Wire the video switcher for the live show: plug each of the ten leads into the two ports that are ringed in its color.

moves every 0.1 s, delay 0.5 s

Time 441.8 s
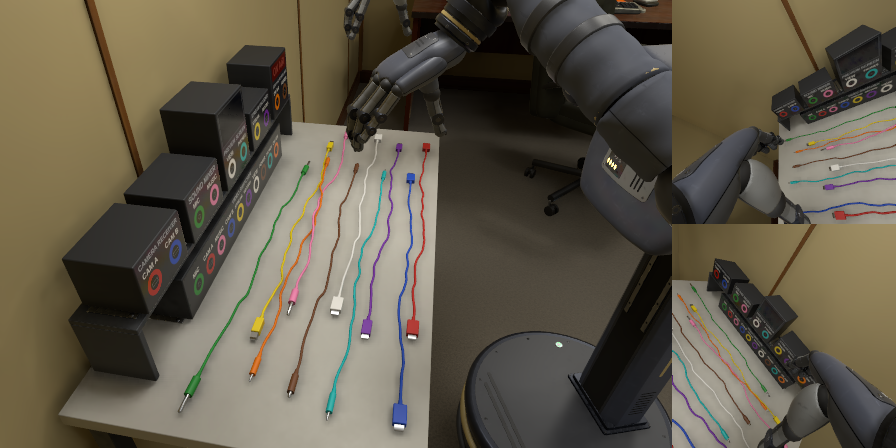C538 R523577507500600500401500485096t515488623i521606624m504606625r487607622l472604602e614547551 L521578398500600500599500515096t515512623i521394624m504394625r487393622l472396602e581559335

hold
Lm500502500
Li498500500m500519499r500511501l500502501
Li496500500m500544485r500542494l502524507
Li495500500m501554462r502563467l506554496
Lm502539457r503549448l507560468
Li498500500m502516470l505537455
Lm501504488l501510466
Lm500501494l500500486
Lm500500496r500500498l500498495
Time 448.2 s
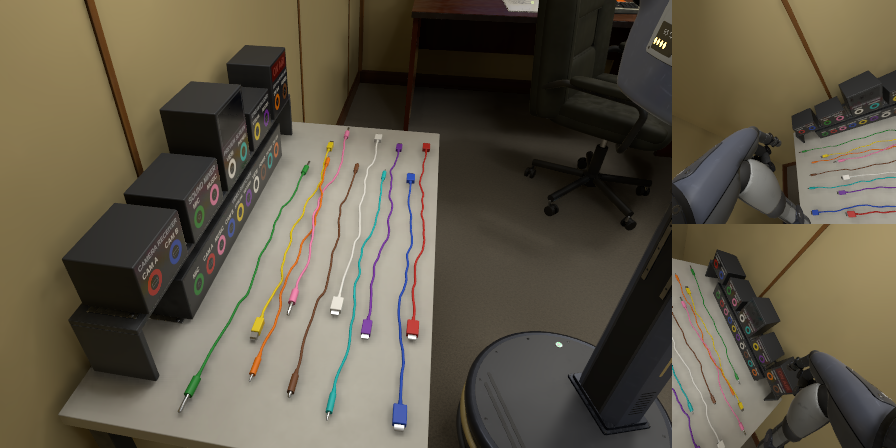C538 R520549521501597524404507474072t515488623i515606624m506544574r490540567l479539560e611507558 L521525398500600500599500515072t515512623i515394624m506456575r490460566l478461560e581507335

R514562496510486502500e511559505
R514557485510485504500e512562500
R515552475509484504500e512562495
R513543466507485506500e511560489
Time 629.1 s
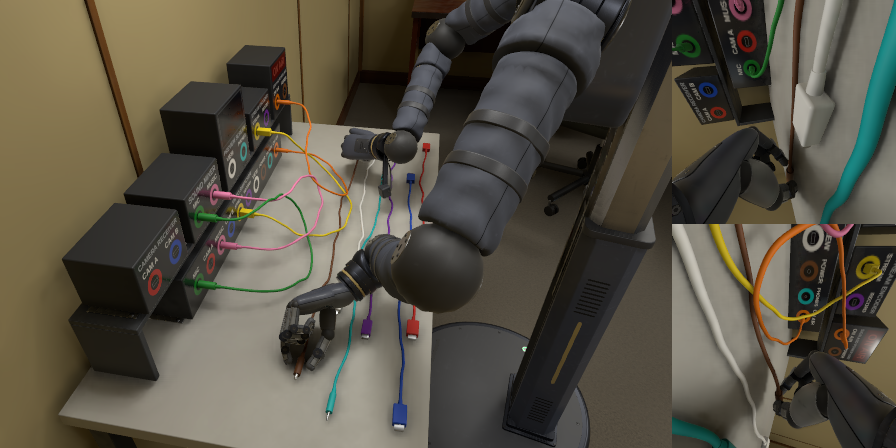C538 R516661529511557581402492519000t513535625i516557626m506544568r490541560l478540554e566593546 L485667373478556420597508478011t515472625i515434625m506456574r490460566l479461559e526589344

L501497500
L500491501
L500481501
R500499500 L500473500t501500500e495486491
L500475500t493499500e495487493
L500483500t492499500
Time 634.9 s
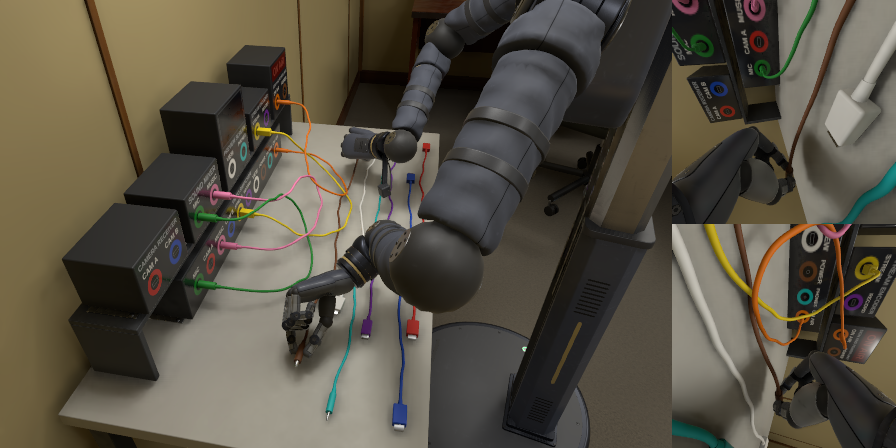C538 R515661529511557581402492519000t513535625i516558626m506544568r490541560l478540554e566593546 L485661374479557421598508480001t514466625i516443626m507456567r490458560l478459554e526587342

R503490505500495500500l501501499 L515484512500508500500m500500499r500500498l500500499e498494496
R504487507500493500500t501510497m500501498r500501499 L520479517500511501500t501492498e501495495
R505486507500492500500r500501499 L521479517500510504500m500500498e503499497
R505486507501492499500 L519482515500509507500t501491497i501508497r500499499l501500499
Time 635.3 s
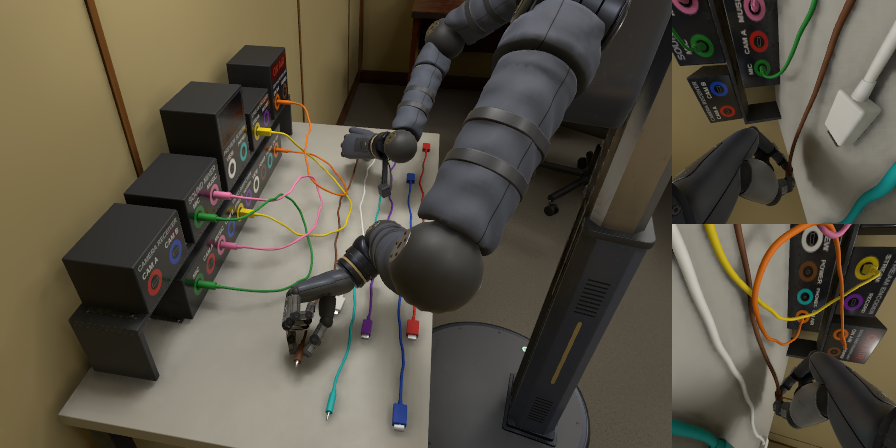C538 R515661528511557581402492519000t513535625i516557626m506544568r490541560l478540554e566593546 L486661374479557420598508480001t513465624i516442626m507456567r490458561l478459555e526587342

R504487506501493499500 L517484513500509508500t502489497i502510497m500500498r499499498l500499498
R504487506500492500500 L517483514500509508500t502488496i502511496m500499498e509506499
R505483509500490500500 L522478521499512508500t502487496i502513496m500499498r500499498e516511498
R506477513501487499500 L527474529498515508500t502486495i502514495l500500499e523515498
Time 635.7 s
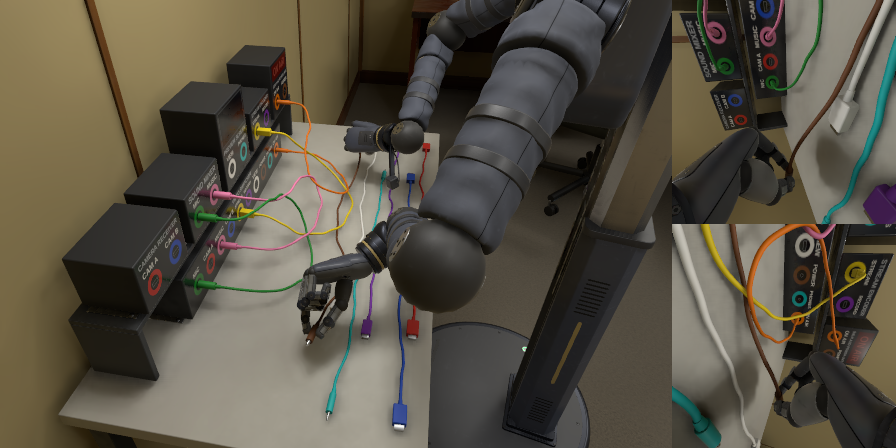C538 R516656531504557582401492510000t512536625i517557626m506544566r490542559l479541554e568590551 L492654380469557424594509468001t513465624i516443626m507456567r490458559l478459554e525585340

R506475514501485499500t503509498r500500499l500500499 L527473535497516506500t502485495i502515494m500500499e525516500
R504476515500485499500 L523475539496517503500e525516502
R502480513500485499500 L518479541496517501500e525517503
R500484511500485499500 L514483543496518500500e520517507
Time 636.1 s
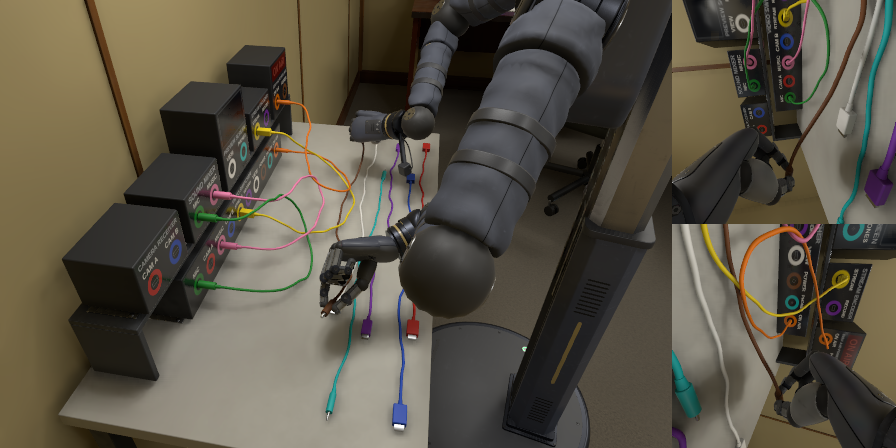C538 R518651533494557582400493498000t512536625i517558626m506545566r490542559l479541553e571584558 L499646386452552429587520455000t513464624i516443626m507455564r490458557l478458552e528587340

R500487510500485500500e531481518 L512485546496518500500
R499489510500485500500e534485515 L510487548496517500500
R499491510501485499500t501510497i501490497e533485513 L509488549496517500500
R498490509500484499500t501509497i501491497m500500499e533484511 L508488550496517500500
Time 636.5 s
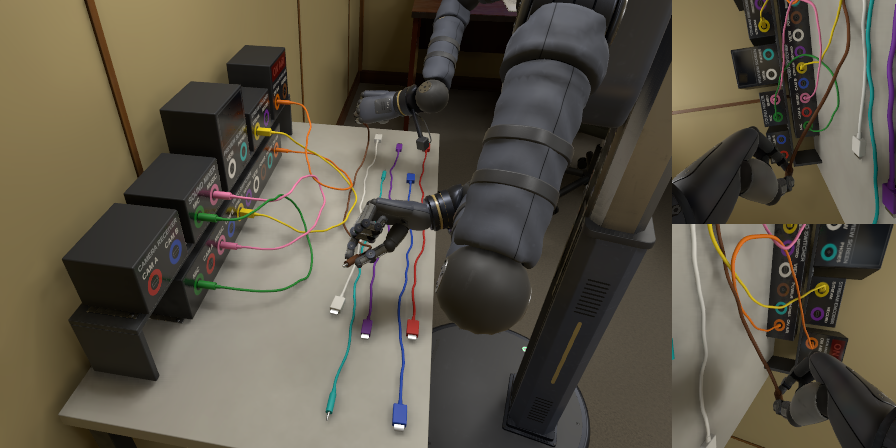C538 R519640539477556579403495476000t513536625i517558626m506545566r490542558l478541553e578572569 L509634402433546441572523435000t513464624i516443626m507455563r490457556l478459551e538593340

R498490509500484500500 L506489549496517500500
R497491509500485500500t502510497i501489497 L504490548496518500500
R496492510500485499500t502509497i501491497m500500499r500501499 L501491546496518500500
R496492510500485499500 L497493544496518500500e480503522
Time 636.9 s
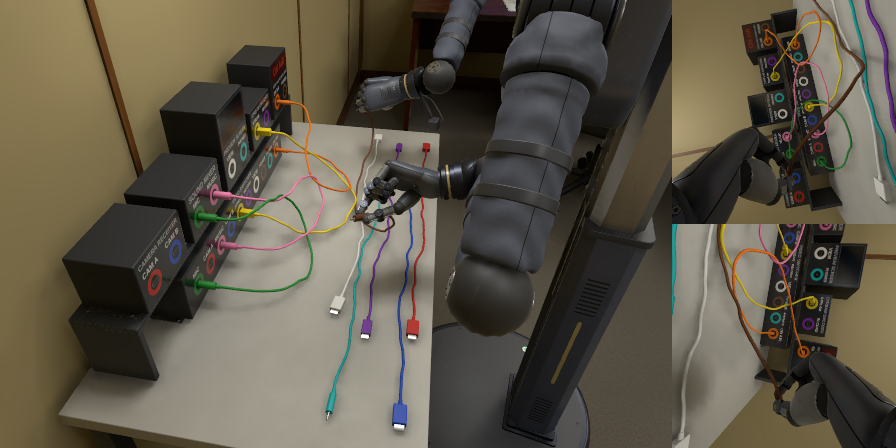C538 R518635543460556573411496455000t513536625i517558626m506545566r490542558l478541553e590563577 L514628423420543457554518417000t513464624i516443625m507455563r490457556l478459551e543601346

R495492510500484499500t501510497 L490495545496517500500
R494493509500484500500m500500501 L484498547496515500500
R493493509500485500500 L478501546497515500500
R494494508500485499500 L474503542497515499500
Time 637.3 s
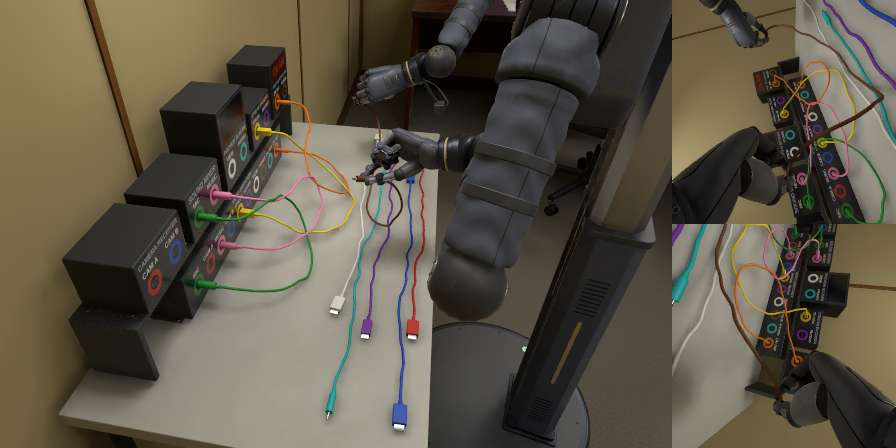C538 R517631547445556562423497436000t513536625i516557626m506545565r490542558l478541553e603556581 L516623445411540476531512406000t513464624i516443625m507455563r490457556l478459551e540608357

R494495506501487499500 L475504532497513499500e471486512
R496497503500490500500r500500501e505502499 L478505523498511499500
R495496501499491500500e506505499 L480506519498510500500
R496498504500493499500 L482507517498508500500
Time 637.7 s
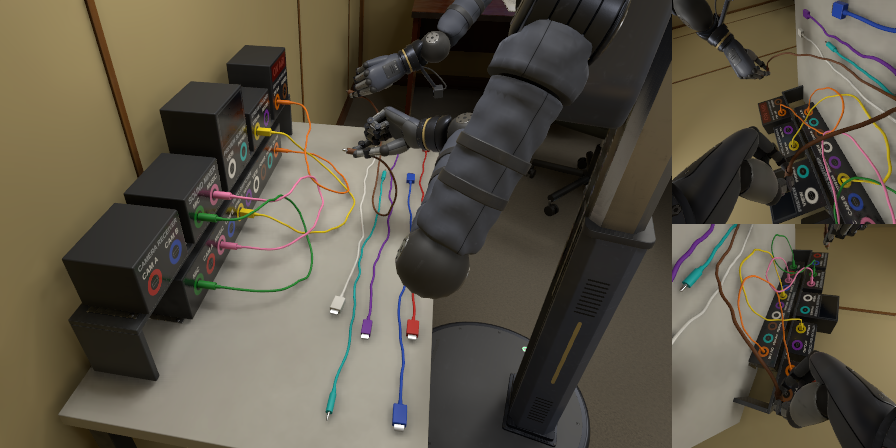C538 R514627550433556548440498420000t513536625i516557626m506545565r490543557l478541552e612551582 L511621466408539495507506400000t513464624i516443625m507455563r490457556l478459551e531610368

R496499506501495500500e497498500 L484509514499505499500t503487496i502513496
R496498504501494500500e489488502 L485510512t503490497i501509497
R495497502500493500500e484485502 L485511510500501500500t503493498i501507498
R495499502500494499500e483484502 L485511509500502500500m500500501r500500501l501500501
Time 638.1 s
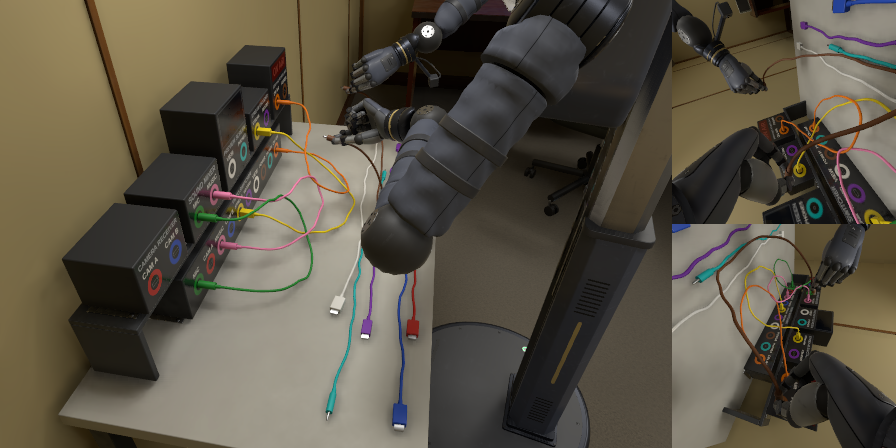C538 R511625552426557536455498411000t513536625i516558626m506545565r490543558l478541552e616550582 L501623480409539511489501401000t513464624i516444625m507455563r490457556l478459551e520605374

R490499503500494499500e476485501 L482515510r500501501
R476499505500493499500e463486499 L474524513500501497500i501507498m500501502
R463501506500493499500e452486497 L467532515499500493500
R458505504500494499500 L465536516498500488500t502491497i502509497
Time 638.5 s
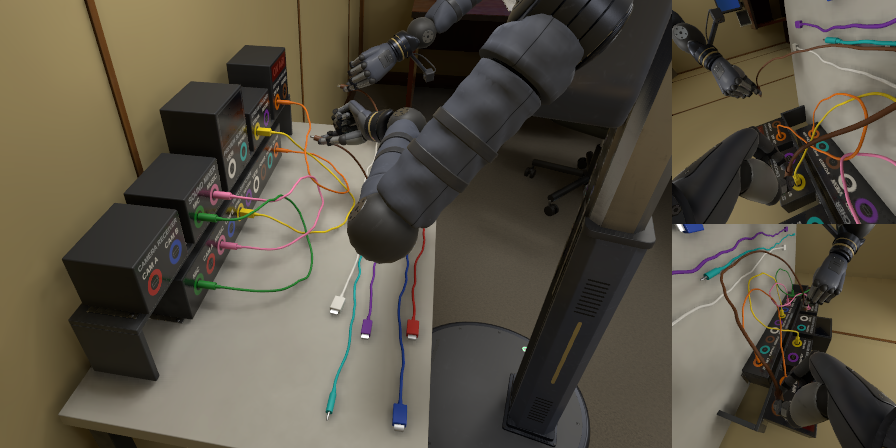C538 R509625554423557530464500407000t513536625i516558626m506545565r490543558l478541552e615549582 L494627486410540516483500401000t513464624i516443626m507455563r490457556l478459551e515602377

R461506501500495500500 L470537517497500486500t502489497i502510496m500500499
R469505500500496500500 L480533517498500490500t502488497i502512496m500499498r499499499l500500499
R478504500500497500500 L490529515499500495500t503487496i502513495
R486502500 L496520511t503486495i502514494
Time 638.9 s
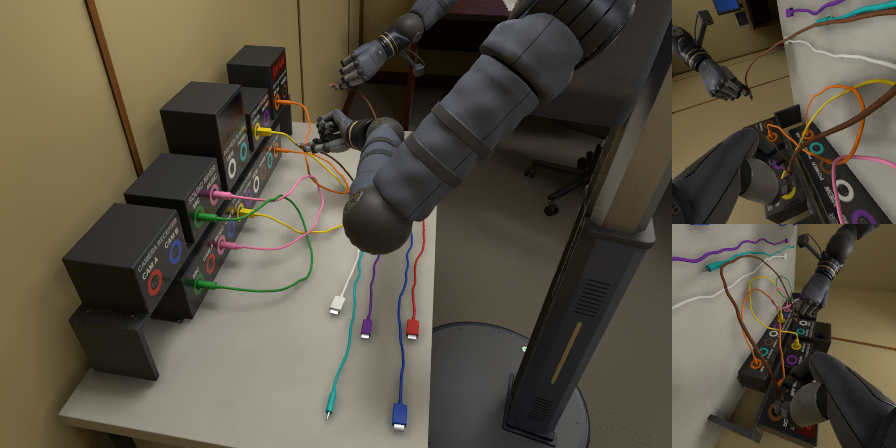C538 R502624556421557522473500404000t513536625i516558626m506545565r490543558l478541552e605543582 L485636491411542517481500402001t514465624i516443626m507456565r490458557l478459552e514602380

R492501500 L499511506t503486496i502514495r500500499
R496500499 L500505502t502491497i501509497m500500499
Rt502509498 Lt502493498i501507498m500501500
Lm500501501r500500501l501500501
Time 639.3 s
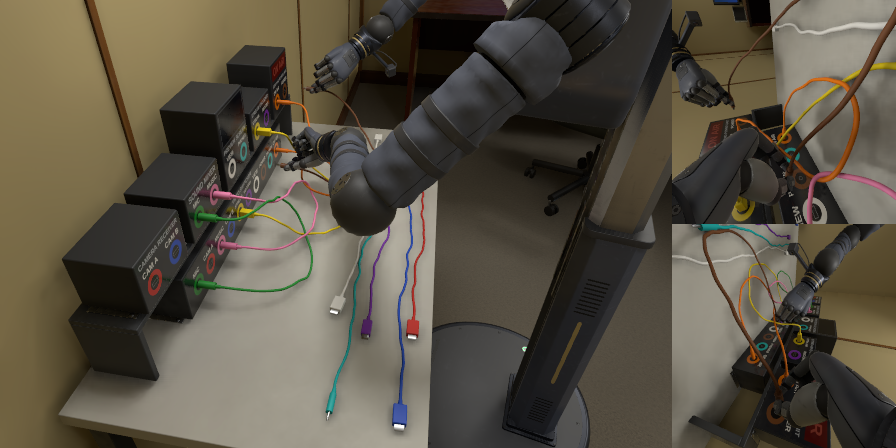C538 R486627556420558516480500402000t513536625i516558626m506545565r490543558l478541552e585540579 L473652499419556515482500402000t514464624i516443626m507455564r490457557l478459552e510601390

hold
R500500501 L499500500m500500502
R497501501500501499500 L496501501500500499500
R494502501500502498500 L493502501
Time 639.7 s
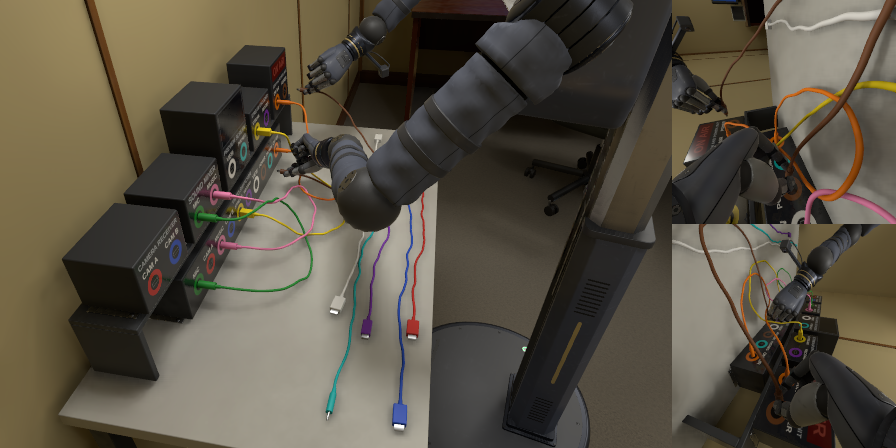C538 R483627556420558515481500402000t513536625i516558626m506545565r490543558l478541552e580541577 L473656501419557515482500402001t514465624i516443626m507455563r490457556l478459551e512603394

R490502500499503497500 L491502502
R488502501499504497500 L489503503500499499500
R488502501499504497500 L489503503
R490502501500503498500 L490502502500499499500
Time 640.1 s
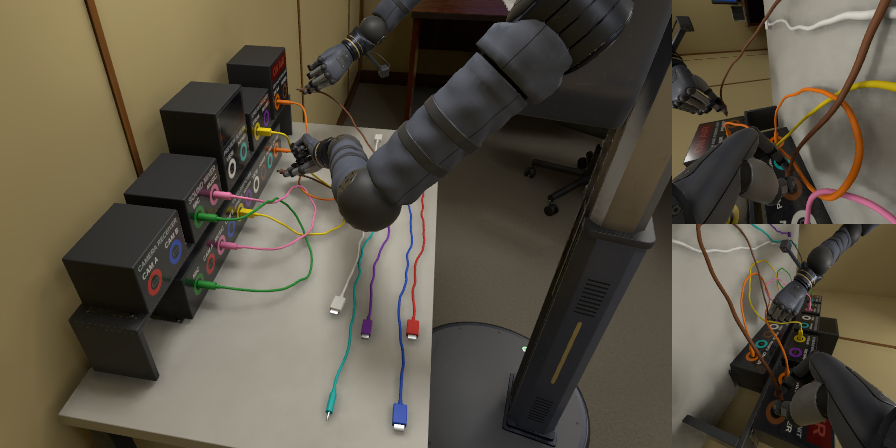C538 R483627556420558516481500402000t513536625i516557626m506545565r490543558l478541552e580541577 L473656501419557515482500402001t514465624i516443626m507456565r490457557l479459552e512603394

R492501502 L491500502
R494500501 L492500501
R495499501 L495500501
R496499501 L496500501
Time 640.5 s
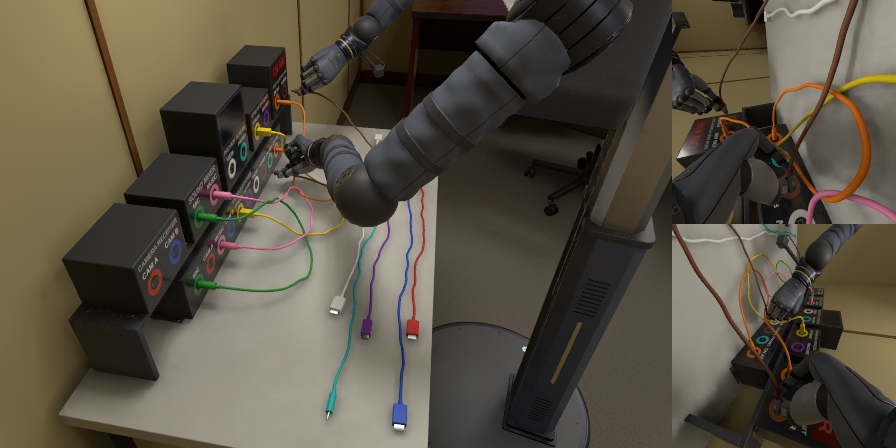C538 R479628557423561519476500403000t513536625i516557626m506545565r490543558l478541552e576541575 L468657502420558514482500402001t514465624i516443626m507456565r490457557l479459552e511602396

R497499500 L496499501
R497500500
R497500500 L497499501t501491497i501509497
Lt501489497i501511496m500500499
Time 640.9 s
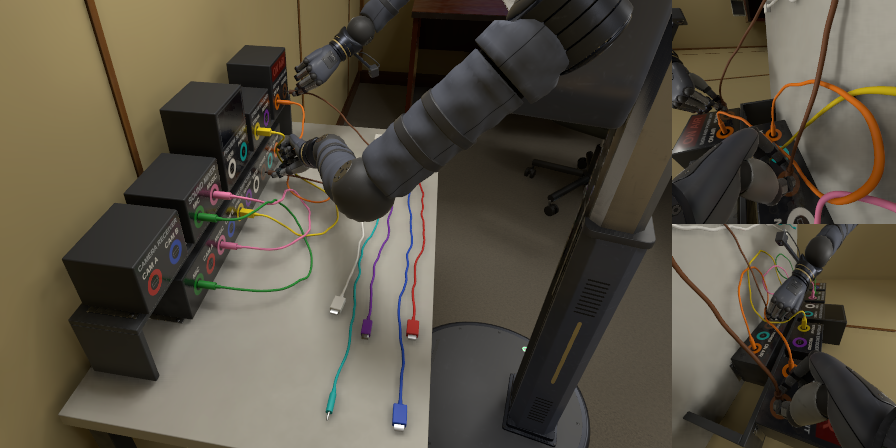C538 R476629558424562520474500403000t513536625i516557626m506545565r490543558l478541552e572541573 L465658503420559514483500401001t514465624i516443626m507456565r490457557l479459552e510601398

R498499502t501511497i501490497r500500499 L496500499500501500500t501488497i501512496m500500498r500500499
Rt501513496i501489496m500500499 L496500497t501487496i502513495l500500499
R497499501500499500500t502514496i502487496m500500498r500500498l500501499 L496499499t502485495i503515495
R497500500t502515495i503485495 L496500501t502484495m500499499
